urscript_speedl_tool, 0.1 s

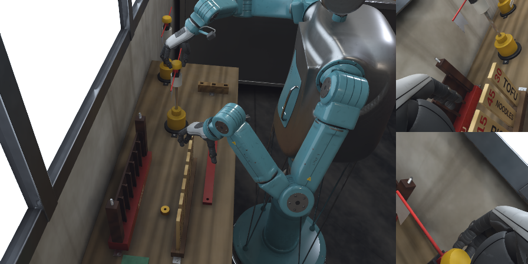R -50 761 1189, -1 100 -1, -99 -1 -17, 32, tips 15 21 124, 22 68 125, 3 69 125. L 35 837 828, 0 100 0, 76 0 -65, 96, tips 15 12 123, 21 -106 124, 4 -106 125. Base. Camera 1065, 3 68 74, 100 -4 0

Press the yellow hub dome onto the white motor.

speedl(in_tool([0.000, 0.000, 0.000, 0.00, 0.00, 0.00]), a=5) # right
rq_move(209) # right
set_thumb([-0.033, -0.179, 0.098]) # right
set_index([0.007, 0.119, 0.056]) # right
set_middle([-0.011, 0.073, 0.025]) # right
speedl(in_tool([0.000, 0.000, 0.000, 0.00, 0.00, 0.00]), a=5) # left
rq_move(0) # left
set_thumb([0.000, 0.000, 0.000]) # left
set_index([0.000, 0.000, 0.000]) # left
set_middle([0.000, 0.000, 0.000]) # left
set_base([0.000, 0.000, 0.00])
